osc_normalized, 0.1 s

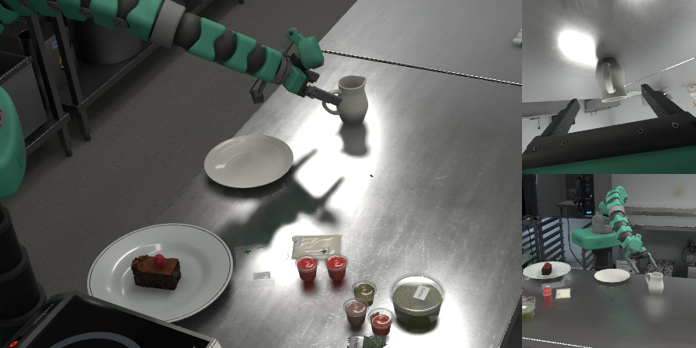R 828 -192 108, 79 6 -61, -8 100 0, 110. Camera 286 -1801 1140, 18 78 -60, 95 -29 -9

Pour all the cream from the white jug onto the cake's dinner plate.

[0.051, 0.010, -0.044, -0.007, -0.001, 0.007, -1.00]
